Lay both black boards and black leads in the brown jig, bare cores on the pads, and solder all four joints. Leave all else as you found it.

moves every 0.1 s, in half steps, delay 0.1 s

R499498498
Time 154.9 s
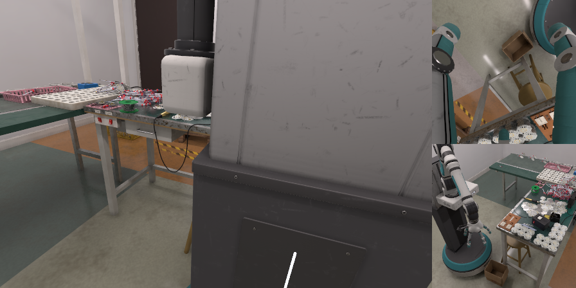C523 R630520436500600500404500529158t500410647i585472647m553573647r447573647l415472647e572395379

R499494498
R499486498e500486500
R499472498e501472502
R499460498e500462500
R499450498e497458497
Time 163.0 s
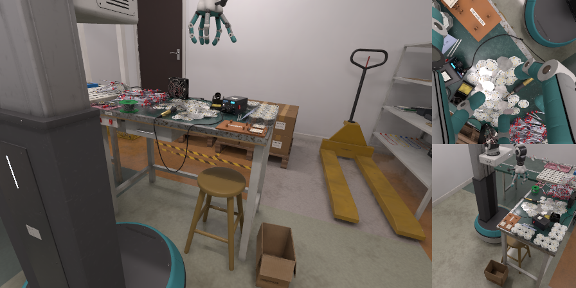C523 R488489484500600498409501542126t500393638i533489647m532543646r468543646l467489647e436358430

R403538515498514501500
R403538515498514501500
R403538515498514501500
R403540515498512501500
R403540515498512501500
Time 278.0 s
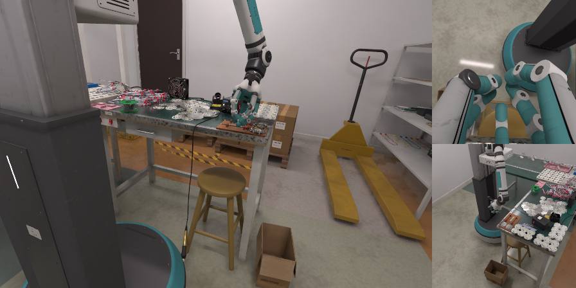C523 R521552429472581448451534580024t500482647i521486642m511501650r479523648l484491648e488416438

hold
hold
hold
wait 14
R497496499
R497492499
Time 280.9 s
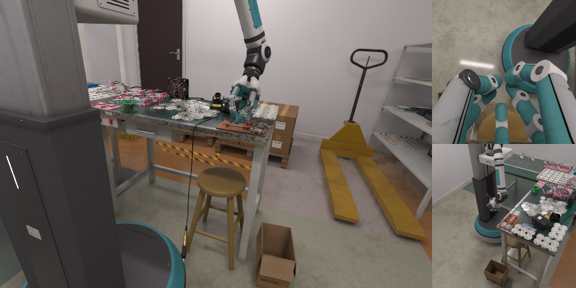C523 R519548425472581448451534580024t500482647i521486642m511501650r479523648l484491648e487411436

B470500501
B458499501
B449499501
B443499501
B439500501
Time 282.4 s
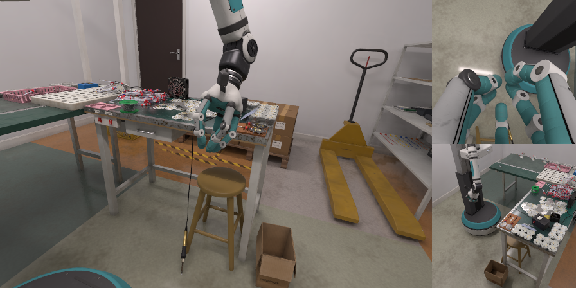C523 R497548364473581448450534580024t500482647i521486642m511501650r479523648l484491648e464411374

R481504524505504496500t500484493i575481499m505516497r500507490l439482502
R465508545509506490500t500480496i586479491m511529494r497510495l408474485
R454510566510508488500t500478501m513530498r494513501
R447514581512510485500t500483504m513524499r493512505
R444516585514512486500t500486503i513497491m512519501r493510504l485496490
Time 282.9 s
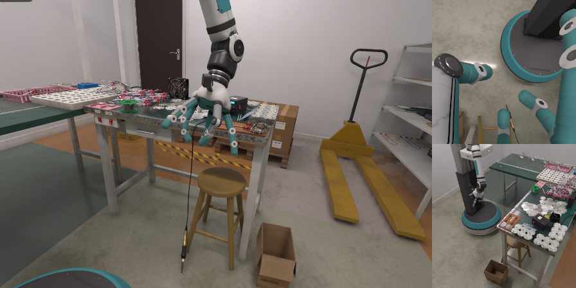C523 R489551376476586455457533584059t500460645i602466638m520526646r476533644l401468640e461408379

R441516584516512486500t500488501i508498493m510515500r493509501l490497492
R443514583516512486500t500488500m509513500r493510500
R444516585517512487500t500488500m508511500r493510500
R444516585517514487500t500489500i504498496m508510500r493510500
R444516585517514487500t500489500i504498496m508510500r493510500
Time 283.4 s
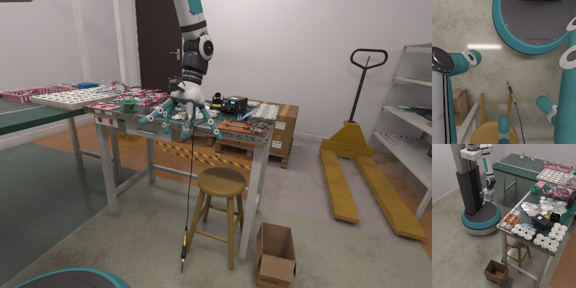C523 R474556400484594469471525592101t500441646i609465633m534547647r466547646l388464630e451405391

R444516585515512490500t500489500m507510500r493510500
R446516584515512490500t500489500m507510500r493510500
R448516579515512490500t500488500m507509500r493509500
R453514569515512490500t500488500m507509500r493509500
R463510554512508493500m507509500r493509500
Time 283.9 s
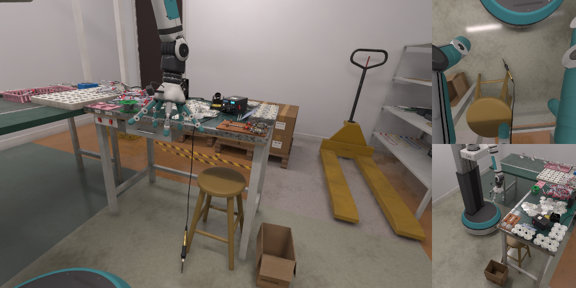C523 R459561424492598483484515598136t500423647i611464631m545562647r455562647l387464629e440405403

R474506539509506497500t500489500m507509500r493509500
R486504520t500494501m505507500r495507500
Rt500495500
Rt500498500
R501498497
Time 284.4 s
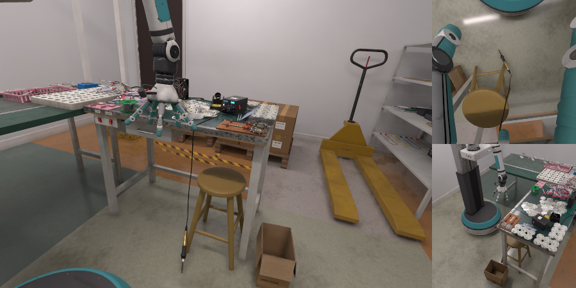C523 R454562431494599489488510599158t500411647i611464631m553573647r447573647l387464629e435406407

hold
hold
R501498497
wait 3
R500500500
R500504500
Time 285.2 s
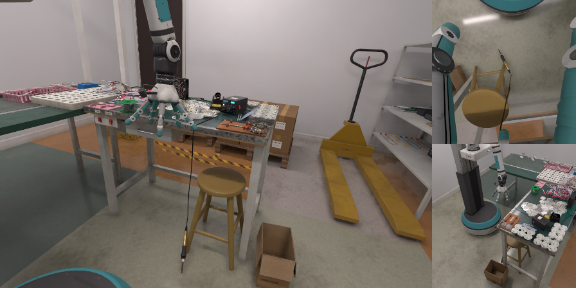C523 R455562431494599489488510599158t500410647i611464631m553573647r447573647l387464629e436406407

R499512498e500512500
R501518497e499520498
R501522497e499526498
R499528498e500530500
R499536498e501536502
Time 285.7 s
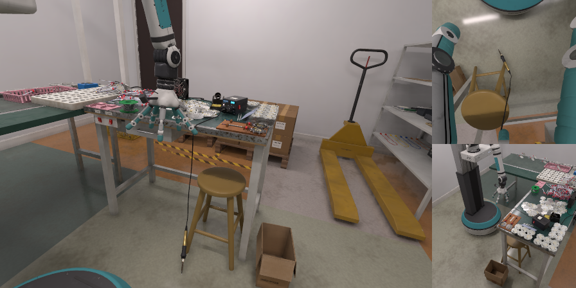C523 R455567431494599489488510599158t500410647i611464631m553573647r447573647l387464629e436410407

R499542498e501542502
R499546498e501548502
R499546498e501548502
R500542500502500499500e501544502
R500534500e500536500
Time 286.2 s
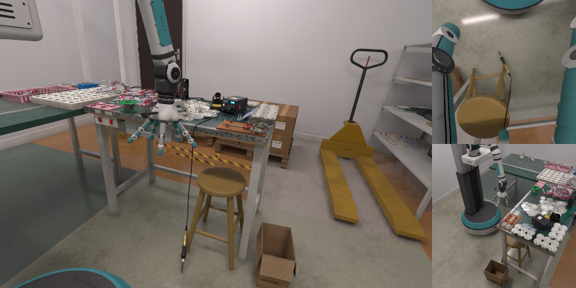C523 R455580431494599489488510599158t500410647i611464631m553573647r447573647l387464629e436422407

R499534498e500536500
R499536498e500540500
R499538498e500542500
R499538498e500542500
R501540497e500544500
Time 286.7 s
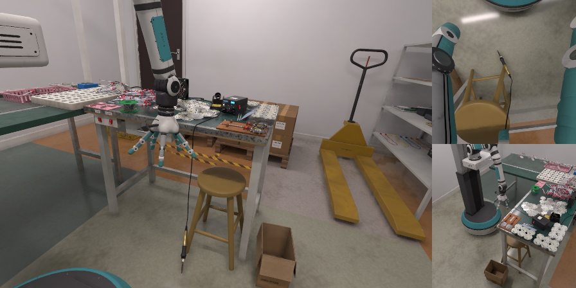C523 R455591431494599490488510599158t500410647i611464631m553573647r447573647l387464629e436433407

R501542497e501546502
R500540500e501542502
R500532500e498536501
R499536498e498540501
R499538498e500542500
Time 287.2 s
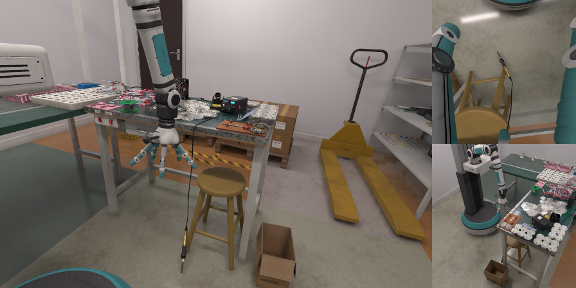C523 R455602431494599490488510599158t500410647i611464631m553573647r447573647l387464629e436444407

R499538498e500542500
R500540500e500544500
R499544498e501546502
R499538498e500540500
R500538500e500542500
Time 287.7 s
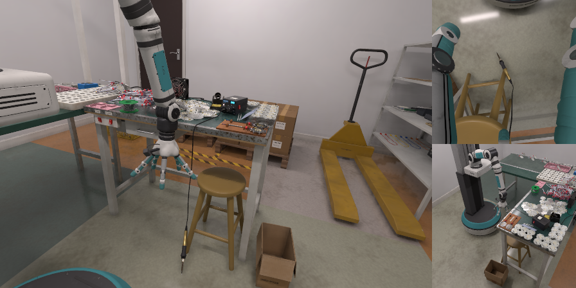C523 R455614431494599490488510599158t500410647i611464631m553573647r447573647l387464629e436455407

R499542498e501546502
R499538498e500540500
R500538500e500540500
R500538500e500542500
R499540498e500544500
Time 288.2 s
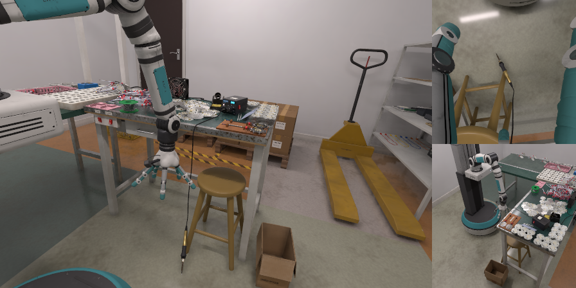C523 R455625431494599490488510599158t500410647i611464631m553573647r447573647l387464629e436466407

R499542498e500544500
R501542497e500544500
R502540499e500544500
R500542500e501544502
R499538498e499540503
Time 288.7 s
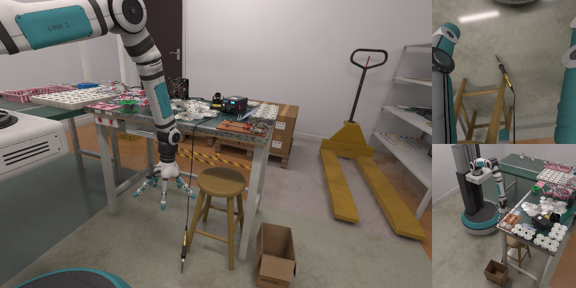C523 R455637431494599490488510599158t500410647i611464631m553573647r447573647l387464629e436478407

R499536498e500538500
R500536500e498538501
R500536500e498540501
R499538498e500542500
R499540498e500544500
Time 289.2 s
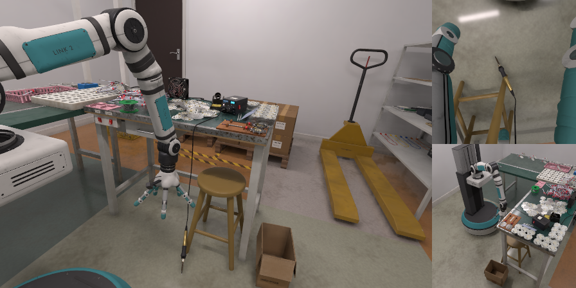C523 R455647431494599490488510599158t500410647i611464631m553573647r447573647l387464629e436489407

R500542500e501546502
R500540500e501542502
R499534498e500538500
R499530498e497534499
R499526498e497530497
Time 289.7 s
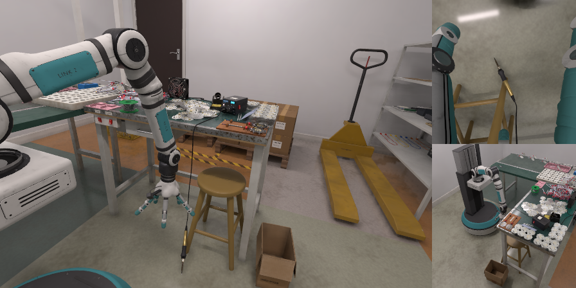C523 R455658431494599490488510599158t500410647i611464631m553573647r447573647l387464629e436500407

R500518500e497524499
R500512500
R500506500
hold
hold
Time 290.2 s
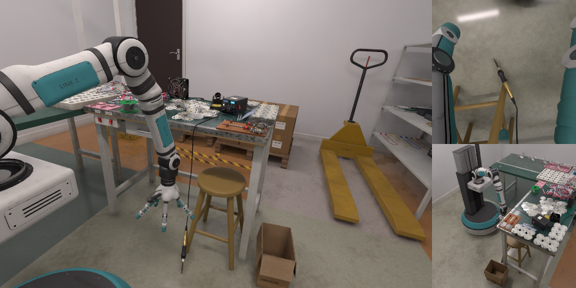C523 R455662431494599490488510599158t500410647i611464631m553573647r447573647l387464629e436505407

hold
hold
R499506498e500508500
R499516498e500518500
R499526498e500528500
R500534500e500538500
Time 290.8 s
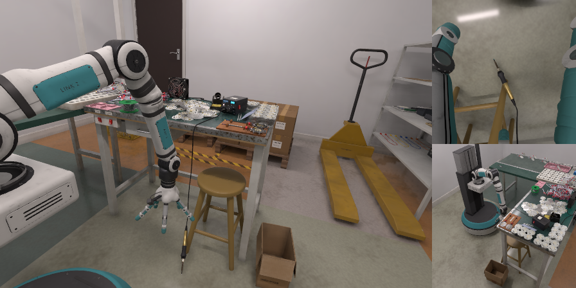C523 R455665431494599490488510599158t500410647i611464631m553573647r447573647l387464629e436507407

R500544500e501546502
R500548500e501550504
R502542499e501546502
R501540497e500544500
R499544498e501546502
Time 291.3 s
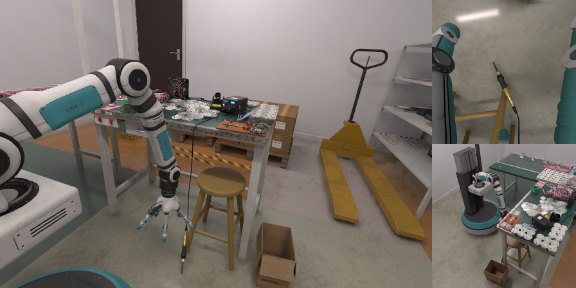C523 R455677431494599490488510599158t500410647i611464631m553573647r447573647l387464629e436519407

R500540500e501544502
R500538500e500542500
R500540500e500542500
R500538500e500542500
R500538500e498540501
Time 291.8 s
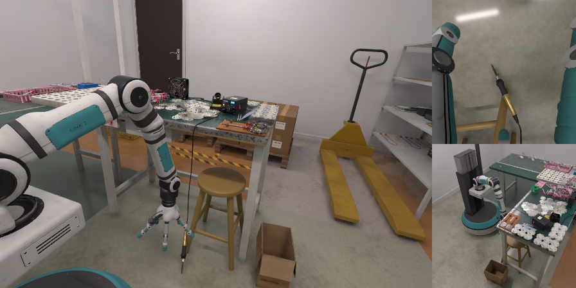C523 R455689431494599490488510599158t500410647i611464631m553573647r447573647l387464629e436531407

R499540498e500542500
R499542498e501544502
R500538500e500540500
R500536500e500540500
R500538500e500540500
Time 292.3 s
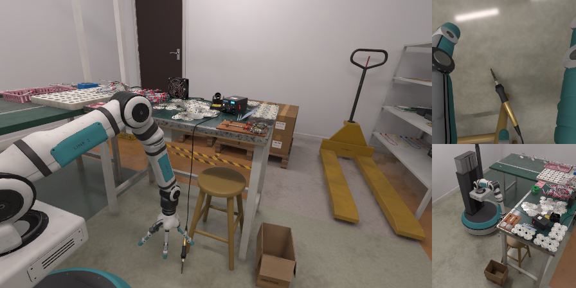C523 R455700431494599490488510599158t500410647i611464631m553573647r447573647l387464629e436542407

R500538500e500542500
R499540498e500542500
R499536498e500540500
R500528500e497532499
R500516500e497522499
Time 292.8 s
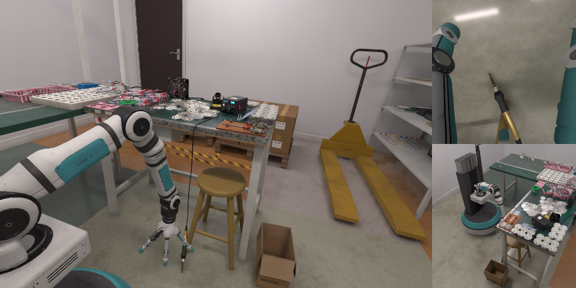C523 R455711431494599490488510599158t500410647i611464631m553573647r447573647l387464629e436553407

R500506500
hold
hold
hold
hold
Rt500501499i505499495m501502498r500501498l497499496
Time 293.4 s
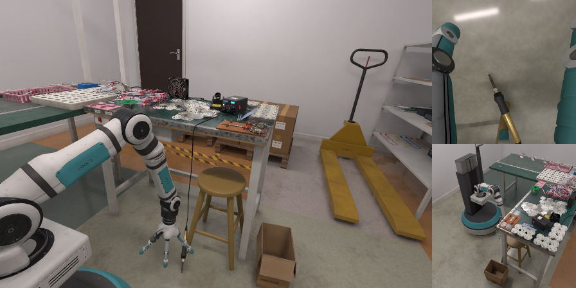C523 R455712431494599490488510599158t500410647i611464631m553573647r447573647l387464629e436555407

Rt500510503m495493503r500501499l505502505
Rt500525507m490487505r500500499l513504510
Rt500525506i505498495r502497500
Rt500525504m490487504l513504510
Rt500516502m490487503r503496501l514504509
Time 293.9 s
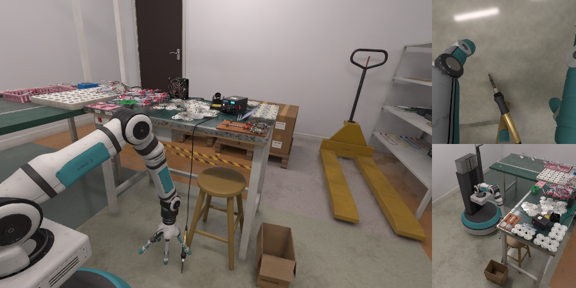C523 R455712431494599490488510599138t500434653i614463628m545562651r448571646l400468640e436556407

Rt500512500i502500498m490487502r503496501l514505508
Rt500508499m491487501r503496500l515505507
Rt500506498m491486500r503496500l515505507
Rt500506498m491487499r503496500l515505506
Rt500508497m490487499r503495500l516505505
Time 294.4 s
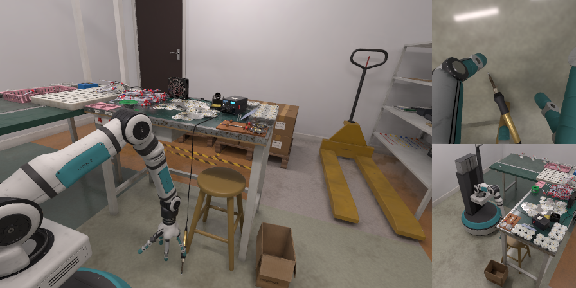C523 R455712431494599490488510599105t500451653i616463626m531543653r453565647l421474651e436556407

Rt500510496i501499499m492489498l510503503
R500500500500502500500t500510496m494491498
R501506504503514497500t500507497m496494498l503501500
R502514510508528493500t500504498i499500500m497496498
R501518515509534490500i499500501m497497498l503501500
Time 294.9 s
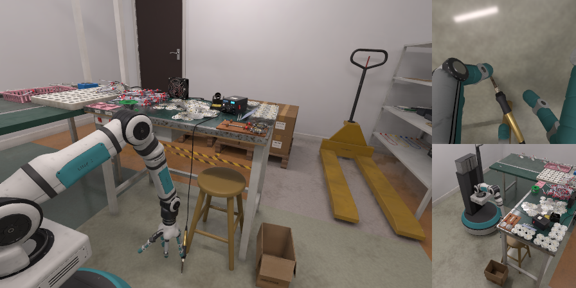C523 R455714432495600492496508600082t500464647i616462625m521528651r455561646l434479655e436556407

R504516516509536490500i498501502m497497497l505501500
R505514513510536492500i496502504m498497497l506502500
R502514512512534493500i498501502m498497497l506502500
R503514514512534493500i498501502l506502500
R503512514511536494500i498501502l506502500
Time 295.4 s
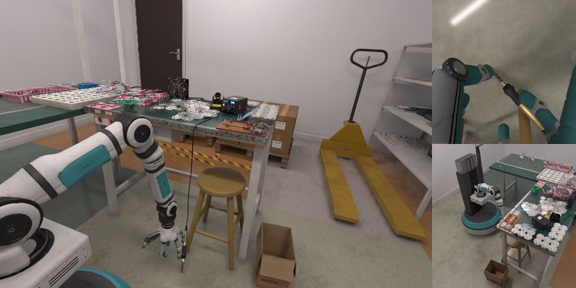C523 R456718436502600502530498595077t500465647i613464629m517524647r455561646l442481655e436559408

R503512514511534496500l506502500
R502512512513534495500i498500501l505502499
R504512511513534495500l504501499
R504510511514534497500i499500500l504501499
R504508511514534497500i498501501l505502499
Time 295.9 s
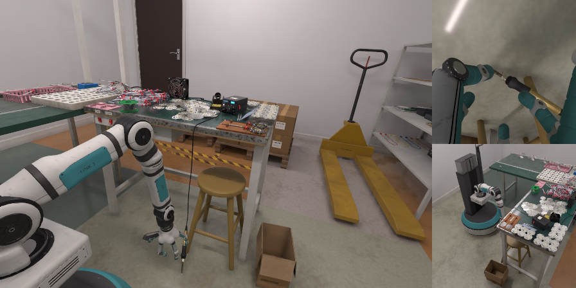C523 R457722440508599511559486580076t500466647i610464631m517523646r455561646l450484654e436562410

R502508512514534497500l505502499
R502510510515534499500l505502499
R502508510515534501500l504501498
R504506511515534501500l504501498
R504506511515534501500l504501498
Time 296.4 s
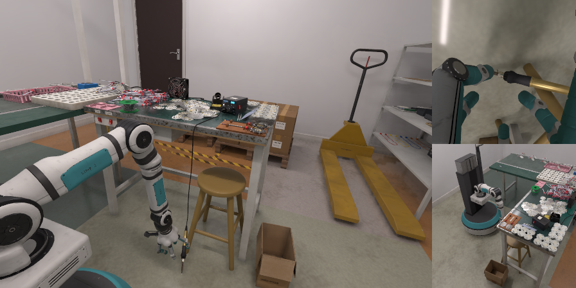C523 R458725443514597521581477553076t500466647i608465632m517523646r455561646l457486652e436565411

R503506509515534501500l504501498
R503504508517532500500l504502498
R503504509518532502500l504502498
R503504509518532502500l504501498
R503502509518532502500l504501497
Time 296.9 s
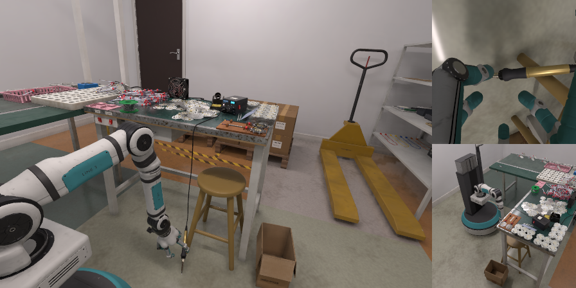C523 R459726447521593530594472521076t500465647i608465632m517523646r455561646l463488649e435568412

R503502508518532504500l504501498
R502502506518532504500
R504500505519532506500
R505500507519530506500
R503500508519530506500
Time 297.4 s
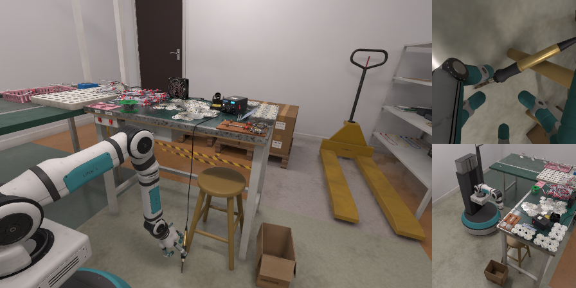C523 R461727449528588538596476486076t500465647i608465632m517523646r455561646l467489647e435570413

R502498506519530506500
R501498504519530506500
R502498506522530507500
R502498506522528507500
R503496503522528507500
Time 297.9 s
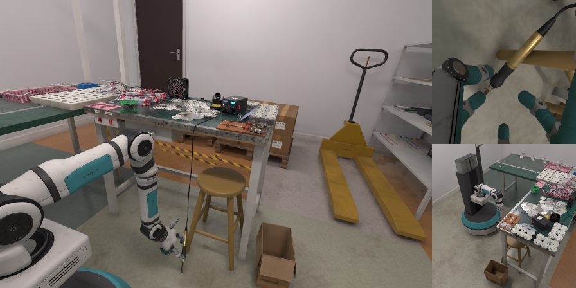C523 R461727451534582545589488456076t500465647i608465632m517523646r455561646l467489647e434573414

R503496503522528509500
R503496503522528509500
R503494503522524509500
R501494502515514505500
R500498500
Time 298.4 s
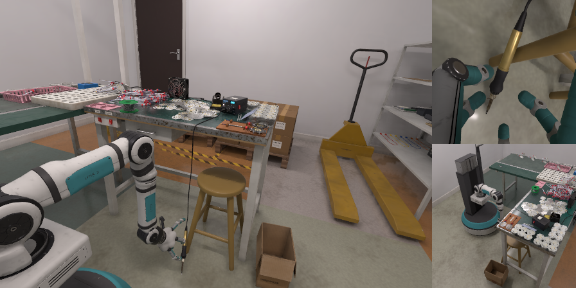C523 R462726452540576552575506435076t500465647i608465632m517523646r455561646l467489647e434576414

hold
hold
R508514510497502499500
R515528522496502500500
R517534528496502500500
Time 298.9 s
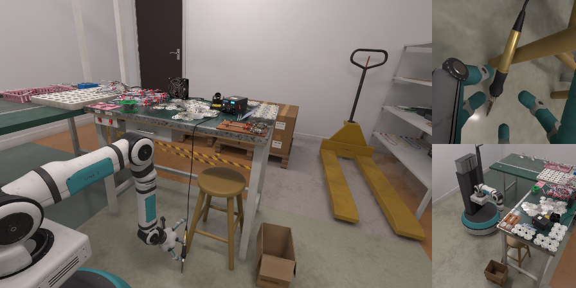C523 R463728454541576551574505433076t500465647i608465632m517523646r455561646l467489647e434578415

R519534527497502497500
R517530523497502499500
R514526520
R512522515
R511518513499500498500
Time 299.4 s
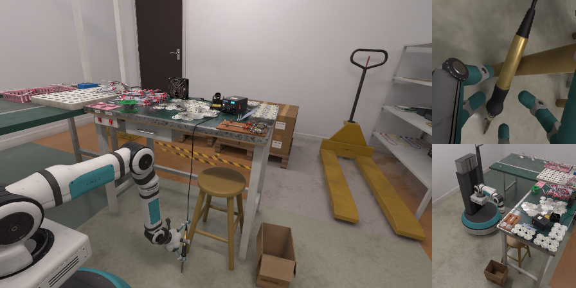C523 R468737460542577549573503432076t500465647i608465632m517523646r455561646l467489647e433588416

R510516511
R510514511
R507510506
hold
hold
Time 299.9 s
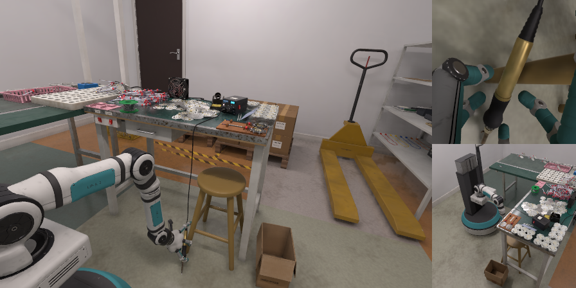C523 R470741463542577548573502432076t500465647i608465632m517523646r455561646l467489647e433593416

hold
Rt500510501m496495500r503497500l506502501
hold
Rt500512500m496495500l506502501
Rt500509499m496495500l507502500
Rm496494500l508503499
Rm496494500l509503499
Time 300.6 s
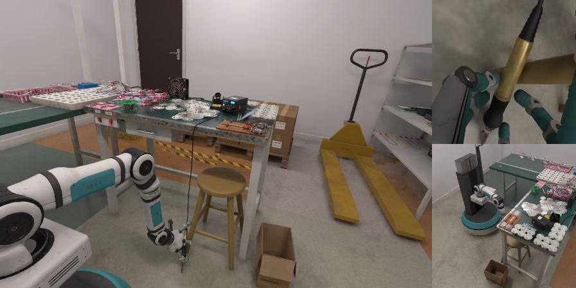C523 R470741463542577548573502432061t500478647i608465632m512518646r458559646l474491648e433593416

Rt500504499m496494500
Rt500505499m496494500l504501499
Rt500506498l504501498
Rt500507497m497494499l506502497
Rm497494499l507502496
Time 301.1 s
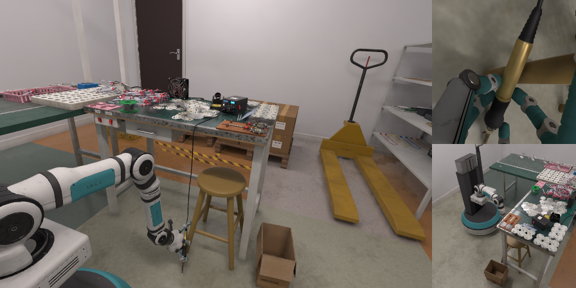C523 R470741463542577548574502432056t500481647i608465632m510514649r458559646l481494647e433593416

Rt500507496m497494499l508503496
R500496500t500506496m496493499r500499501l508503496
R495488493
R491478488
R488474485t500497502r500499500l498500501
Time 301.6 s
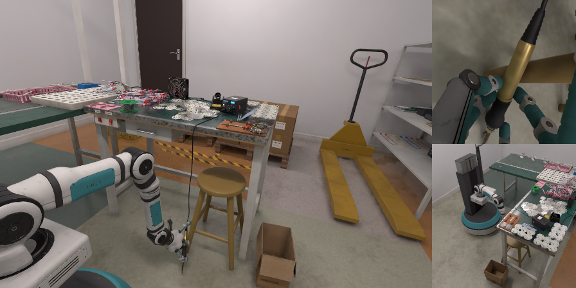C523 R470740462542577548574502432055t500484645i608465632m511515652r458559647l484495646e433592416

R486474484t500494504l497499502
R486474484t500491505l495499502
R486474486
R489474487t500498501l500503500
R489478487t500505498m497494498l504505498
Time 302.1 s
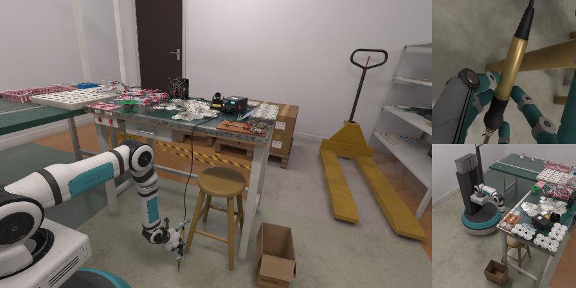C523 R466733458542577548574502432058t500476650i608465632m509512651r458558647l479492648e433584416

R493486492
hold
hold
hold
hold
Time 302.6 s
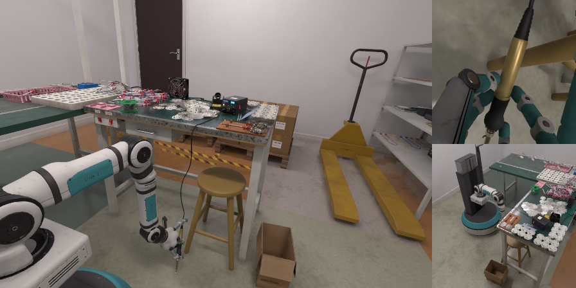C523 R464731456542577548573502432057t500478649i608465632m510513652r458558647l480494648e432581416

hold
hold
hold
hold
hold
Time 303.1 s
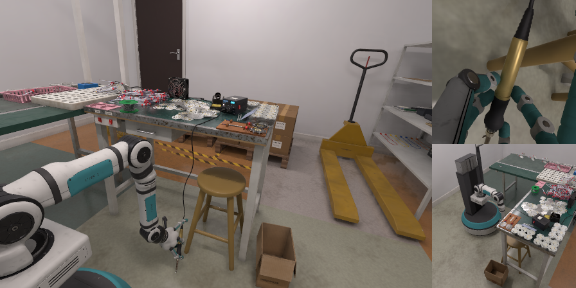C523 R464731456542577548573502432057t500478649i608465632m510513652r458558647l480494648e432581416

hold
hold
hold
hold
hold
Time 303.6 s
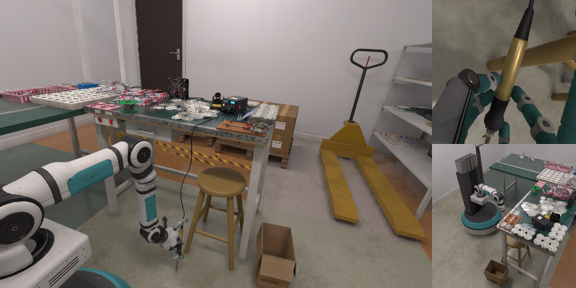C523 R464731456542577548573502432057t500478649i608465632m510513652r458558647l480494648e432581416

hold
hold
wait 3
Rt500506496i490503507r509487501l505501498
Rt500509494i486504509r508487501l507502496
Rt500511492i486504509r508486500l509503495
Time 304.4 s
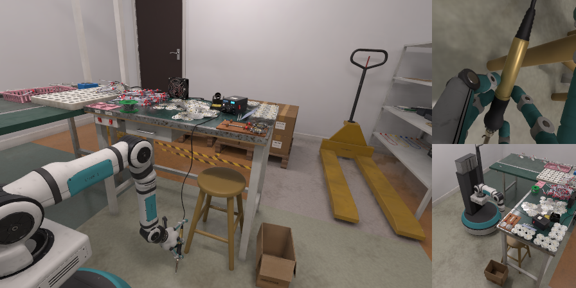C523 R464731456542577548573502432052t500480647i604466635m510513652r462553648l481493648e432581416

Rt500510493i486504508r508486499l509505495
Rt500507496i486505507r508487499l507506495
Rt500503500i485505506r508487498l505508497
Rt500499504i485505505l502510498
Rt500498504i485505504r503493498l499511500
